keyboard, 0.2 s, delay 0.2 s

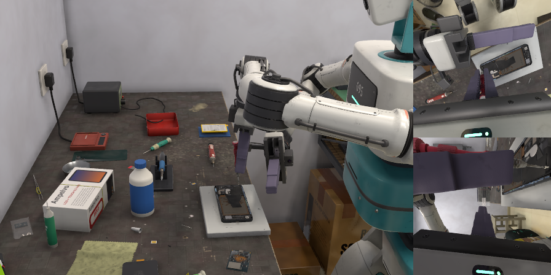R 158 560 978, -19 6 -98, 16 99 3, 0. L 94 566 1096, -8 100 1, -21 -1 -98, 11. Base. Camera 646, 0 41 91, 100 -1 0

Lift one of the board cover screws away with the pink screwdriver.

L> d1 x11
